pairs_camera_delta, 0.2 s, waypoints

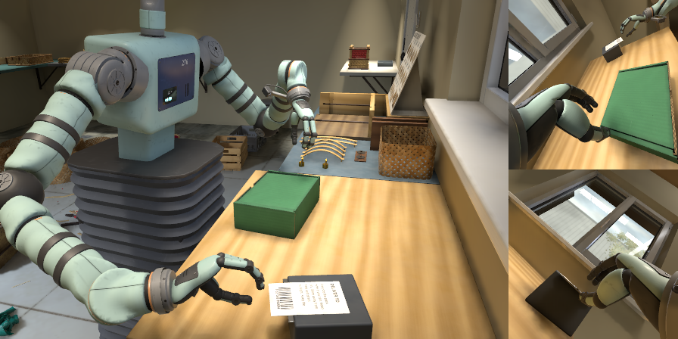R -4 182 618, 88 44 19, 48 -82 -30, 24, tips 13 21 104, 18 58 105, 3 57 105. L 122 -71 1085, -9 97 20, -45 -22 87, 40, tips 13 -13 104, 18 -66 105, 4 -66 105. Base. Camera 1279, -2 -94 -35

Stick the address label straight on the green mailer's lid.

R: position x=-1 y=+0 z=+0 rotation rx=-0.1 ry=+0.1 rz=+0.3 grip=+1 thumb thumb_x=+0 thumb_y=+0 thumb_z=+0 index index_x=+0 index_y=+1 index_z=+0 middle middle_x=+0 middle_y=+0 middle_z=+0 | L: position x=-1 y=+0 z=+0 rotation rx=+0.1 ry=-0.5 rz=-0.5 grip=+1 thumb thumb_x=+0 thumb_y=+0 thumb_z=+0 index index_x=+0 index_y=+0 index_z=+0 middle middle_x=+0 middle_y=+0 middle_z=+0 | base forward=+0 left=+0 turn_left=+0.0
